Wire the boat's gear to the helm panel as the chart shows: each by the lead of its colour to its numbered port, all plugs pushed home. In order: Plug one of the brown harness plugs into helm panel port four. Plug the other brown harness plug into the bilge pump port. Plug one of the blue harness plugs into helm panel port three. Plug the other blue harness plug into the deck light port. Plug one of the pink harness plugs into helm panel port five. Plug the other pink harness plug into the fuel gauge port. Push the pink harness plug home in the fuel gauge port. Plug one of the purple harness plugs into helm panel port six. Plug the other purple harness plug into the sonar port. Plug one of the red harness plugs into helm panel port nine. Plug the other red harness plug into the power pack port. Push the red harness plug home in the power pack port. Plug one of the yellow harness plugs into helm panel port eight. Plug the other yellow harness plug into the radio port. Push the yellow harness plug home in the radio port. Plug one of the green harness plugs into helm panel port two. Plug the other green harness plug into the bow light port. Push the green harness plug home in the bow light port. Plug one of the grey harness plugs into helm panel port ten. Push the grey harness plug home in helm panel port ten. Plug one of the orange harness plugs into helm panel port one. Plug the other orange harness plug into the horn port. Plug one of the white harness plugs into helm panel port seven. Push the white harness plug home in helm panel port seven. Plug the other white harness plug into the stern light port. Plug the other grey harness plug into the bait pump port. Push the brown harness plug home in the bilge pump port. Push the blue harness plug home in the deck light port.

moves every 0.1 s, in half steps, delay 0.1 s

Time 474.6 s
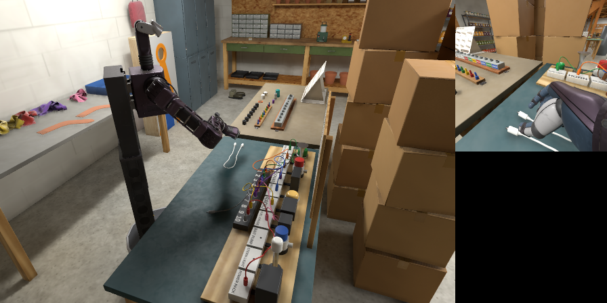C530 R509687624510577564599500485018t512518605i513561605m506537562r491534556l482533550e480644533

hold
hold
R501526513t500501500i500499500
R503552524
R502568528499500502500
R502570528i500499500e488528538
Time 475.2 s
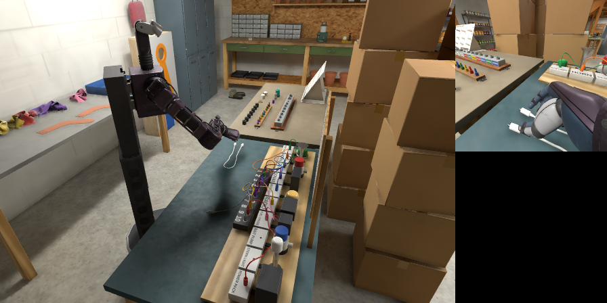C530 R510696628510577563599500485016t512519605i513560605m506537562r491534556l482533550e478648538

R501564526e489524536
R501552523t500506500i500495500e490520532
R501538516i500495500
R499528509t500506500i500495500
R499514504t500506500i500495500
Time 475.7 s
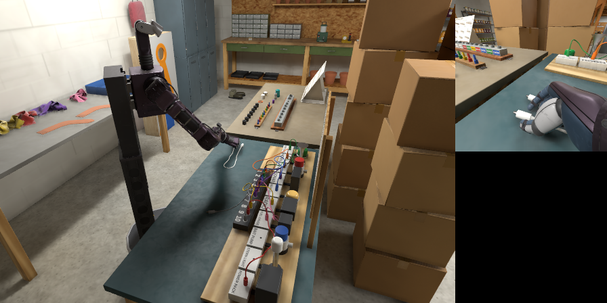C530 R510708632510577563599500485008t513525605i513555605m506537562r491534556l482533550e476653545

Rt499505500i500495500
Rt499506500i500494500
Rt499506499i501493499
Rt499502499
Rt499508497i501491497l501500499
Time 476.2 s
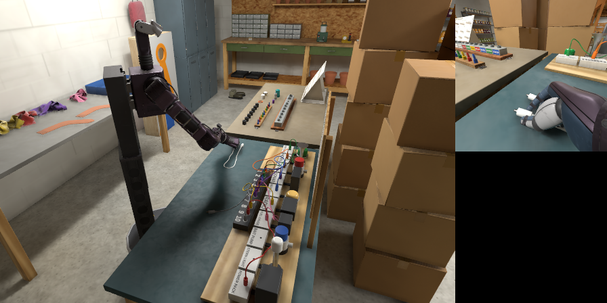C530 R511708632510577563599500485003t514529605i513552606m506537562r491534556l482533550e476653545

Rt500514495i502486495m500500498r500500497l501500498
Rt501519493i503482493m500500497
R499500502l501500498
R498484499m500500497r500500498l501500498
R499462494t500517494r500500498
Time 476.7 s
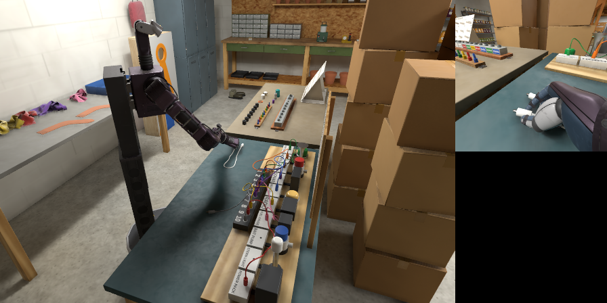C530 R510708632510577563599500485001t513530604i516551606m506537559r492534553l483533547e476653545

R502434480492494501500t501512496i499487495m500500497r500500498l500500498e529460469
R504416463482486502500t502508498i498491497r500500498l500500498e543436457
R505416445472480502500t504509497m500500497r500500498e545422446
R505428430467478501500t504511496i502490496r500500498l500501498e537418441
R507446421467476501500t503514495i502488496r500501498
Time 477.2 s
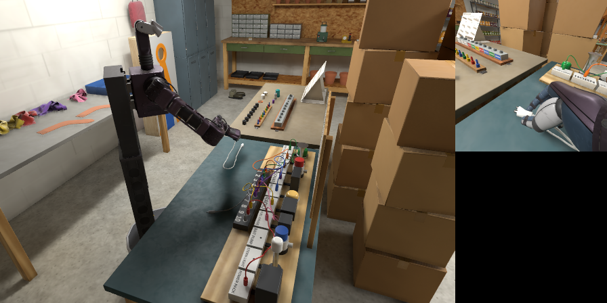C530 R512690621502586550600500496002t514529605i513551606m506537554r492533550l482533545e484638534

R506460419466476500500t501515495i502486495m500501498
R505474417464476499500t500516494i502485494r500501499l500501499
R505482417465476497500t501517494i503483494r500501499
R505486420466476496500t501515495i503485495
R506488423466476496500t500513496i502487496r500501499
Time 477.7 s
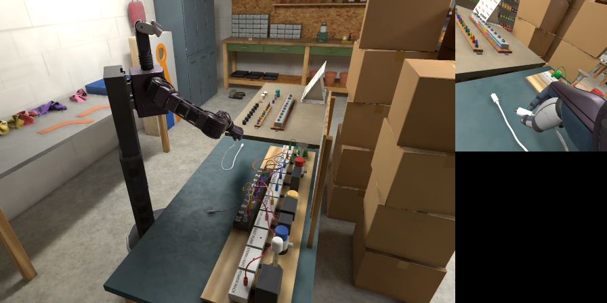C530 R513683599496597523599500517001t515530605i513551606m506538553r492535548l482535543e485624519

R505490425466478493500t500508498i501491498e489458460
R503490426467478491500i501491497m500500501e486460461
R503490426468476490500e482464463
R502490428468476490500r500500501
R502490428469478488500
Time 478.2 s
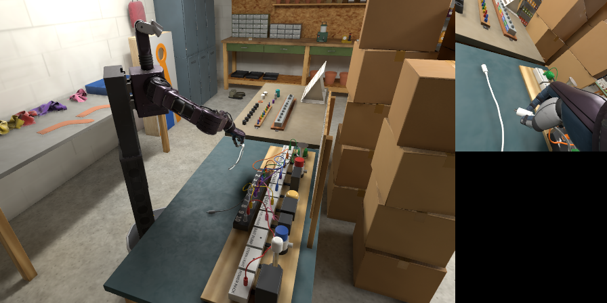C530 R514681579503600494593500537002t514529605i513551606m506538553r492535547l482535543e481614509

R502490428469478485500
R501492427469476485500
R502492425470476484500
R503492424471478482500
R502492425471478482500
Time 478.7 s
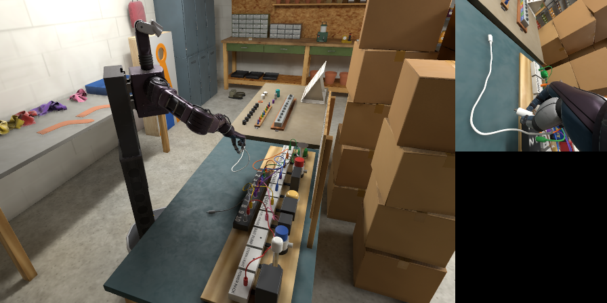C530 R516679559520593470583500555002t514529605i513551606m506538553r492535548l482535543e471610499

R501492422472478480500
R501492420473476479500
R502492415475476477500
R502492411475478477500
R504492405477478477500t500510496l500500501
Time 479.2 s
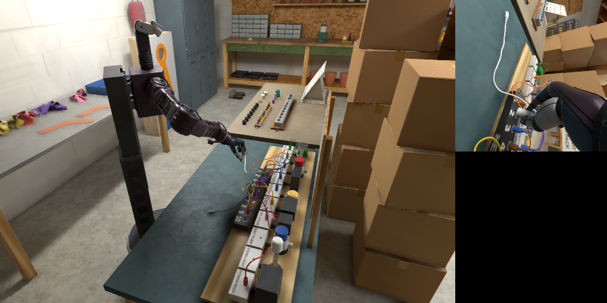C530 R517676537544578456570500571002t514529605i513551606m506538553r492535548l482535543e457604489

R504492402479478475500t500509497i501492498
R505500403481480474500t501510496i501491497
R504508412483482478500t501509497
R501508447489488487500
R500504483i501492498
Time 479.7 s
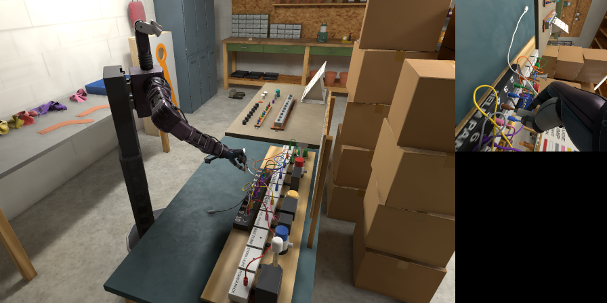C530 R519676514565561455557500582002t513530604i513551605m506538553r492535548l482535544e445598484

hold
hold
R500498503
hold
hold
R502498504
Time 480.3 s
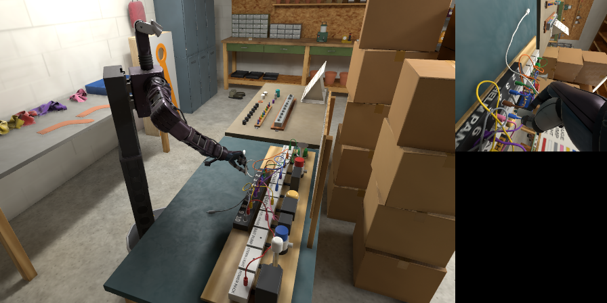C530 R519676514565561455557500582002t513530604i513552606m506538553r492535548l482535544e445598484

hold
R500498503
hold
hold
Re497502498 B498498502
B491492507
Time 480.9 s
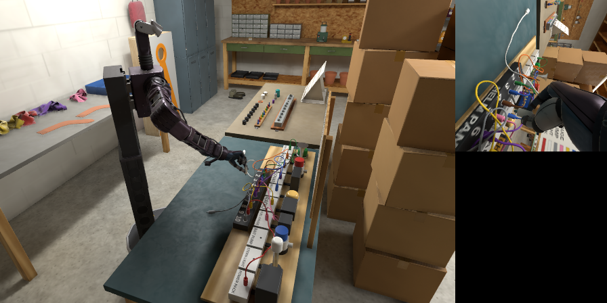C530 R519676514565561455557500582002t513530604i513552606m506538553r492535548l482535544e445598484

B482482515
R498498496 B472472522
B464464529
B458458534
B455455537
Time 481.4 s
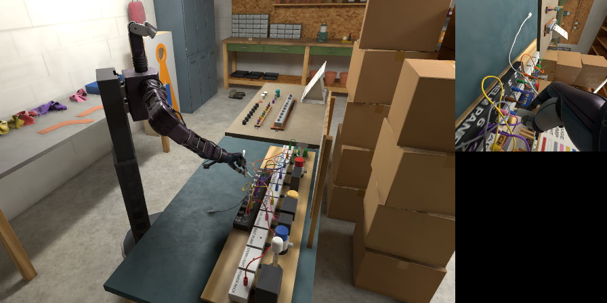C530 R517676507568561459551500586002t513530604i513552606m506538553r492535548l482535544e445598469

B453453539
B454453538
B457456536
B462462531
B468468526
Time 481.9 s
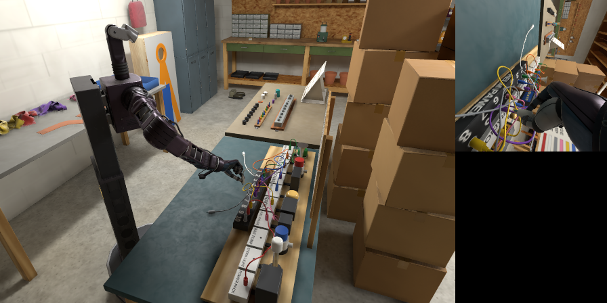C530 R514676494573561469540500592002t513530604i513552606m506538553r492535548l482535544e448599448

Rt502508498i501491497 B478477518
B487487511
hold
hold
hold
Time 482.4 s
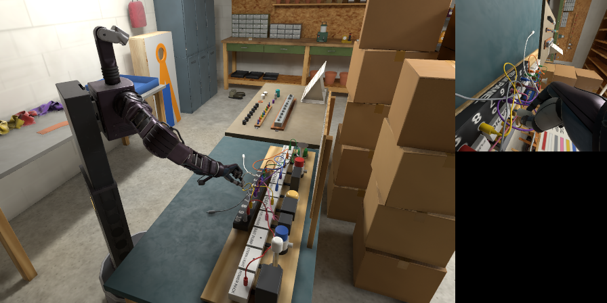C530 R514676489574561472535500594002t514529605i513551606m506538553r492535548l482535544e450599442

hold
hold
hold
hold
hold
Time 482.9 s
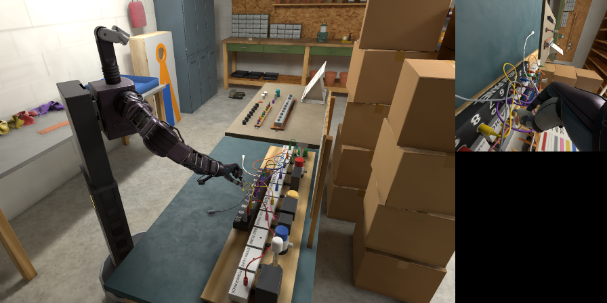C530 R514676489574561472535500594002t514529605i513551606m506538553r492535548l482535544e449599442

hold
R510492500
R521486498500498500500
R536488494
R545494492500498500500
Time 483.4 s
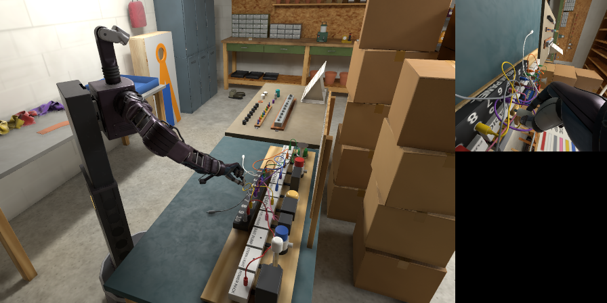C530 R517675489574561473535500594002t514529605i513551606m506538553r492535548l482535544e449598442

R545498492
R538500495
R520500500
R509500501
R502498501
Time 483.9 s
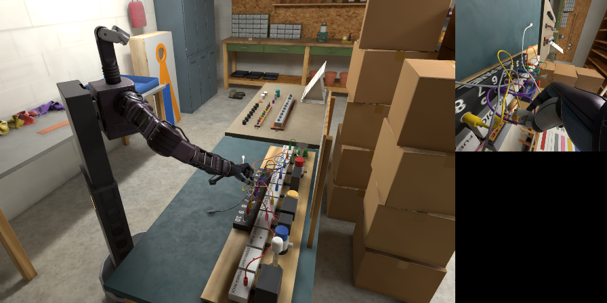C530 R526675487574561473534500594002t514529605i513551606m506538553r492535548l482535544e452600443

hold
hold
hold
R504504498
R508512496499500502500
R510520497t500509497
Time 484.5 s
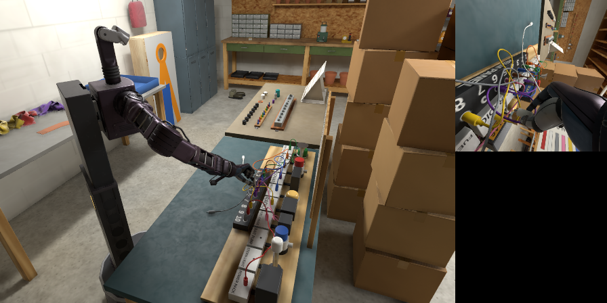C530 R527676486574562473534500594002t514529605i513551605m506538553r492535548l482535544e453600444

R508528499
R504532501
R499534502
R495530504
R490528503
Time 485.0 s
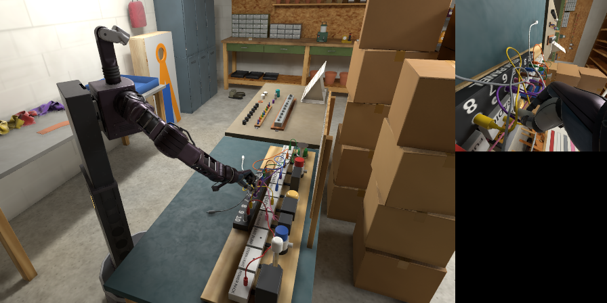C530 R528684486574562473534501594002t514529605i513551606m506538553r492535548l482535544e457604447

R489524505
R488518506
R489512505
R493508503
R496504502
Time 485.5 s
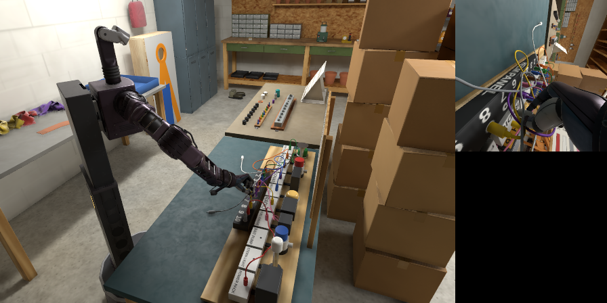C530 R526688486574562473534501594002t513529605i513551606m506538553r492535548l482535544e458605448

hold
hold
hold
R500506503502500504500
R499512504503500510500
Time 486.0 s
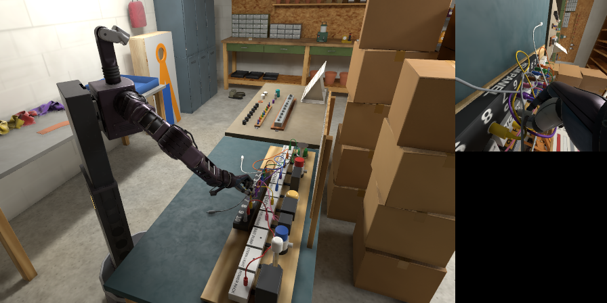C530 R525689487573563473534500594002t513529605i513551606m506538553r492535548l482535544e459606448

R499514504503500510500
R499514504501500508500
R499514502
R499512502
R499510502
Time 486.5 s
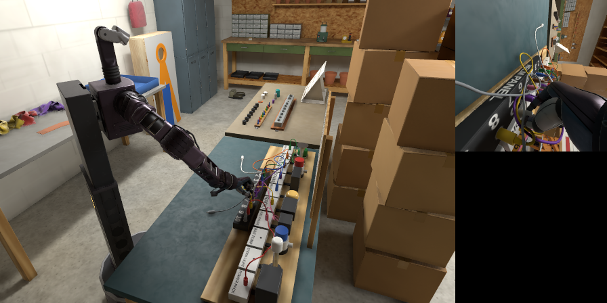C530 R525693487570567474534501594002t513529605i513551606m506538553r492535548l482535544e460607450

R499508502
R499506502t501509497i502490497
Rt501511497i502488497l500500499
Rt502513496i502487496r499501499
Rt502514496i502485495
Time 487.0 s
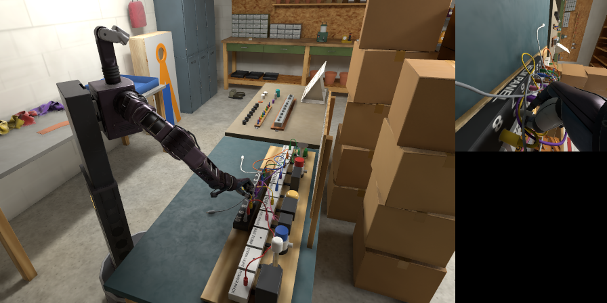C530 R525694487570567474534501594001t511530604i513551606m506538553r492536548l481535543e461608450

Rt503516495i503483494m500500499
Rt503517494i503481493
Rt504521492i504478491
R498508499t505527487i506472486
R500512497t505528486i506471485
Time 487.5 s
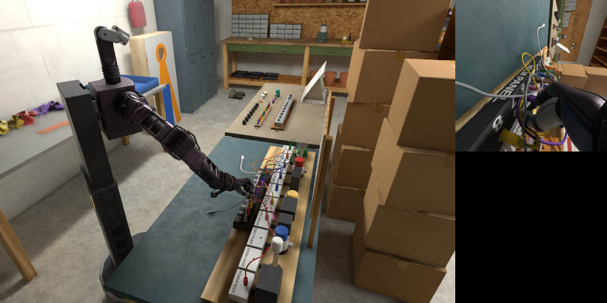C530 R525694487570567474534501594001t511531604i513551606m506538552r491536547l481535543e461608451

R500516497
R498518496
R499520494
R499522492
R500520493
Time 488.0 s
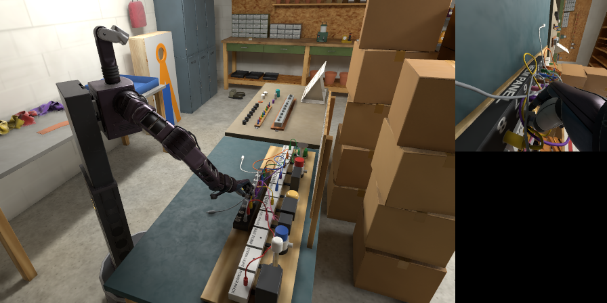C530 R525696487571566475534500594000t507533603i513552606m506538552r491536547l481535543e461609452

R500520493
hold
hold
hold
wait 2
R501506498t510521490i506472487m500500501
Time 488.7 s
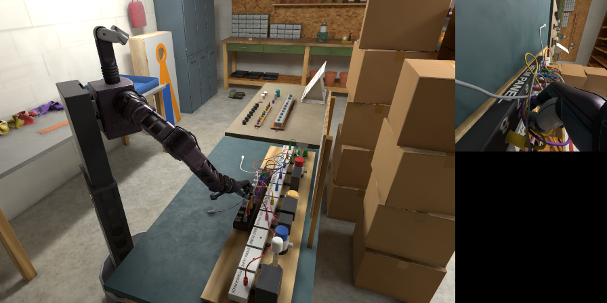C530 R525696487571566475534500594000t505534603i513553606m506538552r491536547l481535543e462609452

R503498502t509508497i503485494m499500503r501498502l501499503
R503498502t507492501i500501499m499499507r501497504l501498506
Rt506487501i500507499m500499508r500499504l500499504
Rt505487501i499509500r500500503
Rt504488501m500499503r500500502l500500501
